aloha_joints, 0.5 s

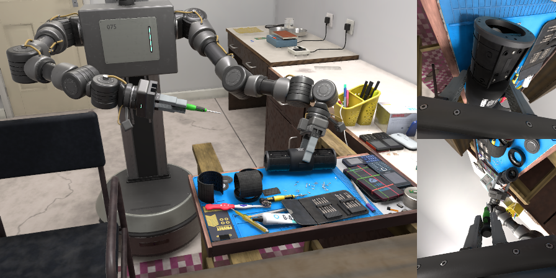R joints 87 11 -94 66 -10 23 -156, 684 133 233, 18 96 -23, -53 -10 -84, 16. L joints 62 13 49 46 10 -98 -154, 718 486 43, 43 -45 -79, 84 -13 53, 69. Torso joints 574. Camera 1620 48 611, -88 15 -46, 18 98 -3
[1.087, 0.230, 0.848, 0.806, 0.181, -1.708, -2.681, 0.63, 1.525, 0.188, -1.636, 1.152, -0.167, 0.409, -2.723, 0.14, 0.574]

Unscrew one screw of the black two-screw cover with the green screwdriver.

[1.087, 0.227, 0.854, 0.820, 0.153, -1.718, -2.655, 0.46, 1.529, 0.189, -1.638, 1.153, -0.166, 0.409, -2.720, 0.00, 0.626]
